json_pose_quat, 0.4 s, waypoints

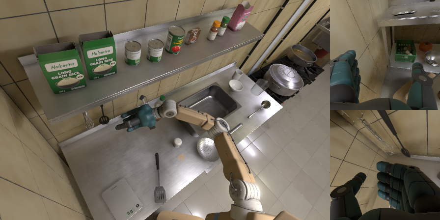R 642 -515 1230, 79 19 -58, -24 -77 -59, 35, tips 0 -71 181, 43 -11 166, 14 -11 166, -14 -11 166, -43 -11 166. L 228 223 828, 79 -43 -43, -52 -84 -12, 156, tips 0 97 180, 43 -93 183, 14 -93 183, -14 -93 183, -43 -93 183. Camera 515 -16 2130, -7 -58 -81, -97 -15 18
{"right": {"position": [0.642, -0.515, 1.230], "rotation": [0.232, -0.852, 0.251, -0.397], "gripper": 0.035, "thumb": [0.000, -0.071, 0.181], "index": [0.043, -0.011, 0.166], "middle": [0.014, -0.011, 0.166], "ring": [-0.014, -0.011, 0.166], "little": [-0.043, -0.011, 0.166]}, "left": {"position": [0.228, 0.223, 0.828], "rotation": [0.094, 0.805, -0.263, 0.523], "gripper": 0.156, "thumb": [0.000, 0.097, 0.180], "index": [0.043, -0.093, 0.183], "middle": [0.014, -0.093, 0.183], "ring": [-0.014, -0.093, 0.183], "little": [-0.043, -0.093, 0.183]}}

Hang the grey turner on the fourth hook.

{"right": {"position": [0.644, -0.563, 1.215], "rotation": [0.045, -0.846, 0.076, -0.526]}, "left": {"rotation": [0.094, 0.805, -0.263, 0.524]}}
